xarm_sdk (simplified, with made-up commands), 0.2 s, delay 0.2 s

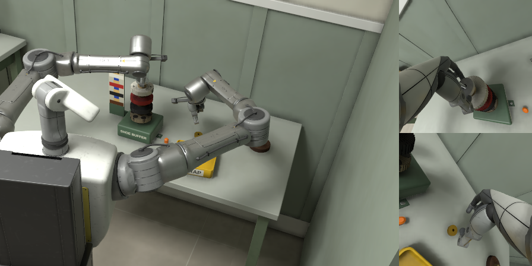R 693 -365 836, 2 -18 -98, 100 8 0, 28, tips 15 20 123, 17 82 124, 7 47 80, -11 44 71. L 687 -139 986, 0 0 -100, -98 -19 0, 26, tips 15 -20 123, 17 -77 124, 6 -48 75, -11 -44 66. Base. Camera -850 -347 1929, 80 -2 -60, 5 -99 10
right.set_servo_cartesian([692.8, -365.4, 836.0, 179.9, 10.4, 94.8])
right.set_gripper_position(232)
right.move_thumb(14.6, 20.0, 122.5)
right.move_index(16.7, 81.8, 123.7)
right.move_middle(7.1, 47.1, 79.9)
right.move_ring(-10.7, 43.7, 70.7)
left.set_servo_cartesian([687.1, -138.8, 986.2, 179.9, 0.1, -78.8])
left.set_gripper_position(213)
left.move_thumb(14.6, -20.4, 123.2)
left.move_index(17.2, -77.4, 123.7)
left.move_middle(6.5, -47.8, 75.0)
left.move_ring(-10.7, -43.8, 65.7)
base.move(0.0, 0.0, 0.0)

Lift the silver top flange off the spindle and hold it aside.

right.set_servo_cartesian([695.6, -349.3, 887.4, 180.1, -6.3, 94.7])
right.set_gripper_position(236)
right.move_thumb(15.1, 19.8, 122.6)
right.move_index(16.3, 82.4, 123.6)
right.move_middle(7.1, 47.9, 79.4)
right.move_ring(-10.7, 43.2, 70.5)
left.set_servo_cartesian([686.8, -139.3, 1025.1, 180.1, 0.1, -78.7])
left.set_gripper_position(91)
left.move_thumb(14.7, -26.3, 121.7)
left.move_index(18.2, -70.3, 121.7)
left.move_middle(6.5, -47.7, 70.8)
left.move_ring(-10.7, -45.0, 60.8)
base.move(0.1, -0.1, 0.0)
